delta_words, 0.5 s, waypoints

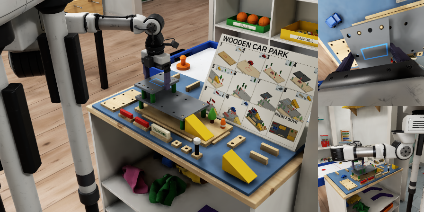R -35 630 1310, 0 100 0, 69 0 -73, 99. Base. Camera 757, -2 49 87, 100 4 0

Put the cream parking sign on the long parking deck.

R up 4 tipaway 0 open 11 B500500500
